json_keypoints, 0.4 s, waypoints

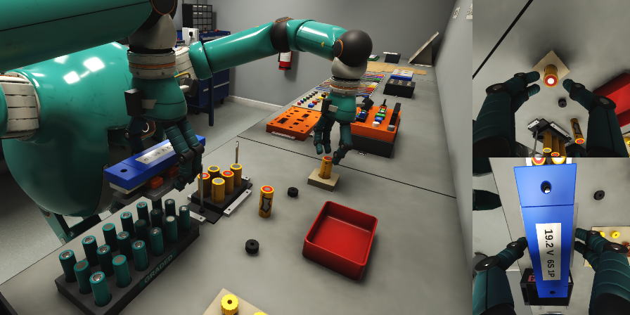R 394 -157 154, 0 1 -100, 100 2 0, 70, tips 0 -45 145, 12 42 146, -12 42 147. L 573 209 85, 0 0 -100, 71 -71 0, 36, tips 0 27 146, 12 -26 146, -12 -26 146. Base. Camera 680 -427 383, -44 76 -47, 86 52 4
{"right": {"points": [394.2, -157.9, 274.3, 348.8, -158.0, 154.5, 438.9, -156.2, 154.2], "thumb": [0.0, -44.9, 145.4], "index": [11.5, 42.3, 146.4], "middle": [-11.5, 42.2, 146.6]}, "left": {"points": [572.7, 209.2, 204.5, 593.0, 189.2, 84.7, 553.5, 228.7, 84.4], "thumb": [0.0, 27.3, 145.7], "index": [11.5, -25.6, 146.1], "middle": [-11.5, -25.7, 146.5]}, "base": [0.0, 0.0, 0.000]}

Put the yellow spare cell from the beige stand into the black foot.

{"right": {"points": [394.1, -157.8, 275.5, 356.0, -157.8, 155.6, 431.4, -156.3, 155.4], "thumb": [0.0, -21.3, 141.5], "index": [11.5, 22.6, 143.5], "middle": [-11.5, 23.6, 143.8]}, "left": {"points": [572.3, 209.7, 189.4, 592.6, 189.8, 69.5, 553.1, 229.2, 69.2], "thumb": [0.0, 27.4, 145.7], "index": [11.5, -25.7, 146.0], "middle": [-11.5, -25.2, 146.4]}, "base": [-0.2, 0.2, 0.000]}
